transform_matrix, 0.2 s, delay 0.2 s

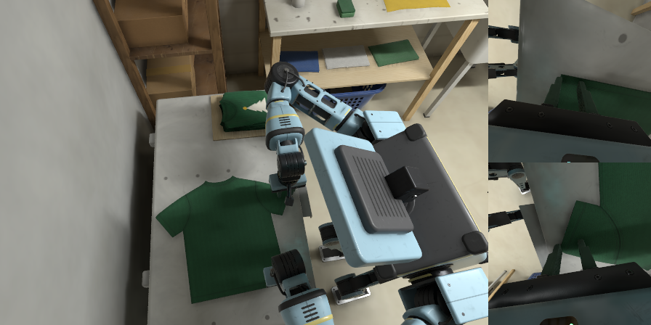R 360 -184 875, -1 -1 -100, 100 -1 -1, 32. L 445 91 875, 0 -1 -100, 100 -2 0, 30. Base. Camera 565 239 1940, -8 -47 -88, -98 20 -3
right matrix: 0.006 1.000 -0.009 0.360 1.000 -0.006 -0.006 -0.184 -0.006 -0.009 -1.000 0.875; gripper: 0.032
left matrix: 0.016 1.000 0.002 0.445 1.000 -0.016 -0.006 0.091 -0.006 0.002 -1.000 0.875; gripper: 0.030
base: 0.000 0.000 0.000

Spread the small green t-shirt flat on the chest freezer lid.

right matrix: 0.006 1.000 -0.009 0.363 1.000 -0.006 -0.006 -0.182 -0.006 -0.009 -1.000 0.866
left matrix: 0.016 1.000 0.002 0.446 1.000 -0.016 -0.006 0.090 -0.006 0.002 -1.000 0.866
